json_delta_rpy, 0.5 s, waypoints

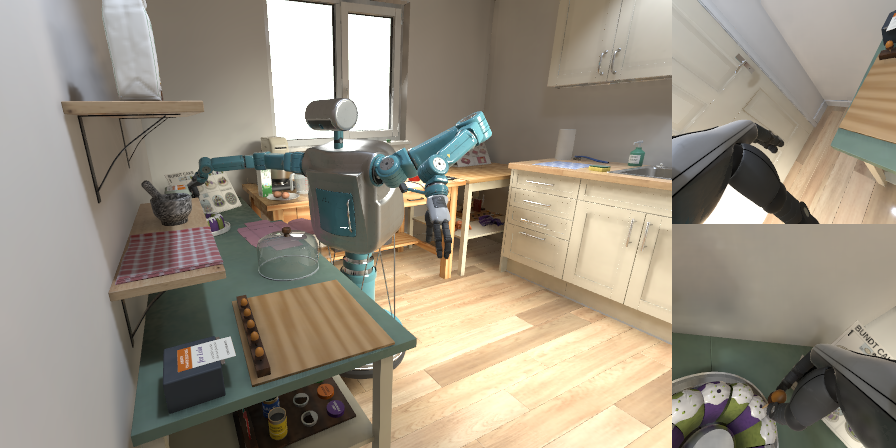R 358 -807 146, 0 0 -100, 26 -97 0, 7, tips 15 30 124, 16 59 125, 7 44 63. L 349 530 210, 0 0 -100, -73 -68 0, 96, tips 15 12 123, 21 -106 124, 4 -106 125. Base. Camera 1196 905 556, -72 -63 -30, -65 76 -2

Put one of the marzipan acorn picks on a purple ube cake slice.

{"right": {"position": {"x": -0.9, "y": -3.9, "z": -6.1}, "rotation": {"roll": -3.5, "pitch": -2.2, "yaw": 0.0}, "grip": 0.00, "thumb": {"thumb_x": 0.9, "thumb_y": 9.7, "thumb_z": -2.6}, "index": {"index_x": 1.4, "index_y": -9.5, "index_z": -3.0}, "middle": {"middle_x": -0.1, "middle_y": 0.0, "middle_z": 0.7}}, "left": {"position": {"x": 0.0, "y": 0.2, "z": 0.2}, "rotation": {"roll": 0.0, "pitch": -0.2, "yaw": -0.7}}}
